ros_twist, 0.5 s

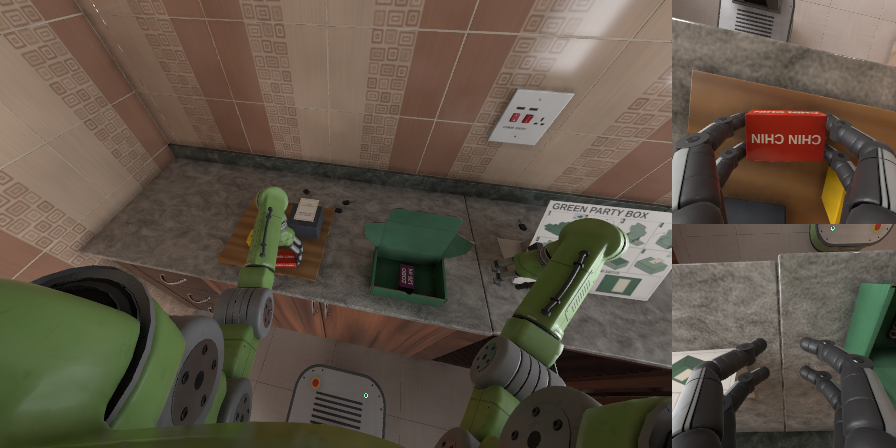R 473 -420 1024, 14 0 -99, 0 100 0, 35, tips 18 -26 147, 18 25 147, -18 26 146, -18 -25 146. L 463 275 918, -17 -3 -98, -18 98 0, 78, tips 19 49 147, 18 -45 147, -18 -45 147, -18 49 147. Base. Head 12 52. Camera 107 14 1632, 60 12 -79, 20 -98 0

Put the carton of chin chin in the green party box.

right_twist: {linear: {x: 0.000, y: 0.000, z: 0.000}, angular: {x: 0.00, y: 0.00, z: 0.00}}
right_gripper: {position: 0.035}
right_thumb: {thumb_x: 0.000, thumb_y: 0.000, thumb_z: 0.000}
right_index: {index_x: 0.000, index_y: 0.000, index_z: 0.000}
right_middle: {middle_x: 0.000, middle_y: 0.000, middle_z: 0.000}
right_ring: {ring_x: 0.000, ring_y: 0.000, ring_z: 0.000}
left_twist: {linear: {x: -0.004, y: -0.025, z: 0.137}, angular: {x: 0.00, y: 0.01, z: 0.12}}
left_gripper: {position: 0.063}
left_thumb: {thumb_x: 0.000, thumb_y: 0.000, thumb_z: 0.000}
left_index: {index_x: 0.000, index_y: 0.000, index_z: 0.000}
left_middle: {middle_x: 0.000, middle_y: 0.000, middle_z: 0.000}
left_ring: {ring_x: 0.000, ring_y: 0.000, ring_z: 0.000}
cmd_vel: {linear: {x: 0.000, y: 0.000}, angular: {z: 0.000}}
head: {pan: 0.00, tilt: 0.00}
